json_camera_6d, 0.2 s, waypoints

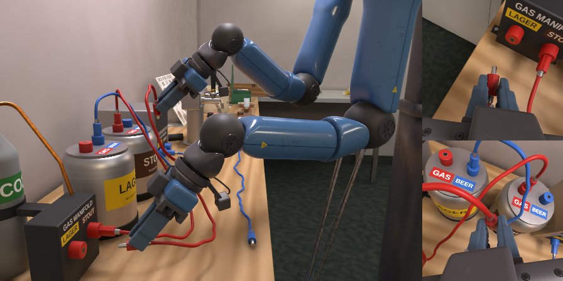R -122 -88 877, -72 66 23, -28 -57 77, 17. L -122 165 604, -63 78 6, -21 -24 95, 17. Base. Camera 410, 0 -97 -25
{"right": {"position": [-0.122, -0.088, 0.877], "rotation": [-0.639, -0.488, -0.595, -0.281, -0.572, 0.771], "gripper": 0.017}, "left": {"position": [-0.122, 0.165, 0.604], "rotation": [-0.750, -0.583, -0.311, -0.207, -0.240, 0.948], "gripper": 0.017}, "base": [0.000, 0.000, 0.000]}

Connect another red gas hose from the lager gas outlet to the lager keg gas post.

{"right": {"position": [-0.192, -0.070, 0.809], "rotation": [-0.651, -0.644, -0.402, -0.243, -0.325, 0.914], "gripper": 0.000}, "left": {"position": [-0.152, 0.171, 0.601], "rotation": [-0.766, -0.625, -0.148, 0.013, -0.246, 0.969], "gripper": 0.000}, "base": [0.000, 0.000, 0.000]}
